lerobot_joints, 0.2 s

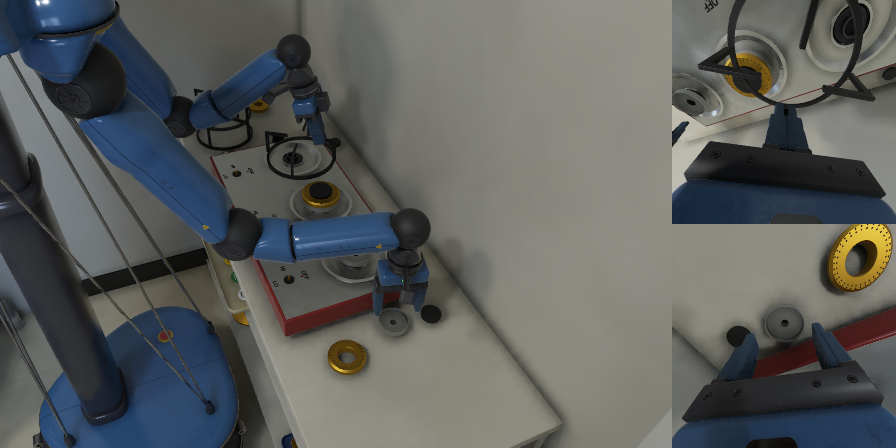R joints 23 26 74 0 -101 -98, 552 -413 74, 0 0 -100, -97 26 0, 75. L joints -22 24 105 3 -113 -11, 550 12 223, 23 -15 -96, 57 82 1, 4. Torso joints 701. Base. Camera 102 -1039 1007, 32 66 -68, 92 -40 4
{"right_j1.pos": 22.8, "right_j2.pos": 26.1, "right_j3.pos": 74.4, "right_j4.pos": 0.1, "right_j5.pos": -100.5, "right_j6.pos": -97.9, "right_grip.pos": 80, "left_j1.pos": -22.2, "left_j2.pos": 23.9, "left_j3.pos": 104.8, "left_j4.pos": 3.1, "left_j5.pos": -113.2, "left_j6.pos": -11.1, "left_grip.pos": 5, "t1.pos": 701.3, "forward.pos": 0.0, "left.pos": 0.0, "turn_left.pos": 0.0}

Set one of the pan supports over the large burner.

{"right_j1.pos": 22.8, "right_j2.pos": 26.0, "right_j3.pos": 74.5, "right_j4.pos": 0.2, "right_j5.pos": -100.6, "right_j6.pos": -97.9, "right_grip.pos": 80, "left_j1.pos": -27.0, "left_j2.pos": 27.8, "left_j3.pos": 96.7, "left_j4.pos": 3.4, "left_j5.pos": -110.2, "left_j6.pos": -11.2, "left_grip.pos": 0, "t1.pos": 701.3, "forward.pos": 0.0, "left.pos": -0.1, "turn_left.pos": 0.0}
